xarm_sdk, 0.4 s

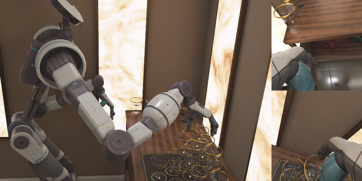R 728 -445 949, 0 0 -100, 86 -51 0, 103, tips 20 -4 153, 30 120 155, 6 119 155. L 365 210 747, -42 -26 -87, -89 -8 46, 119, tips 21 14 152, 30 -130 154, 6 -130 154. Base. Camera -86 -1654 1732, 32 87 -38, 94 -33 4
right.set_servo_cartesian([727.5, -445.1, 948.7, 179.9, -0.2, 59.3])
right.set_gripper_position(736)
right.move_thumb(20.5, -4.0, 153.3)
right.move_index(30.3, 119.6, 155.0)
right.move_middle(5.7, 119.2, 154.8)
left.set_servo_cartesian([365.3, 209.5, 747.1, 152.2, -11.5, -78.9])
left.set_gripper_position(850)
left.move_thumb(21.4, 13.5, 151.9)
left.move_index(29.9, -129.6, 153.6)
left.move_middle(5.8, -130.1, 154.5)
base.move(0.0, 0.0, 0.0)

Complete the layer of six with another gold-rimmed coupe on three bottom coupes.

right.set_servo_cartesian([733.8, -429.8, 991.6, 179.8, -0.2, 59.8])
right.set_gripper_position(850)
right.move_thumb(21.5, -12.0, 152.3)
right.move_index(29.4, 128.2, 153.8)
right.move_middle(5.7, 128.3, 154.8)
left.set_servo_cartesian([365.2, 209.3, 747.0, 152.2, -11.5, -78.9])
left.move_middle(5.7, -130.1, 154.5)
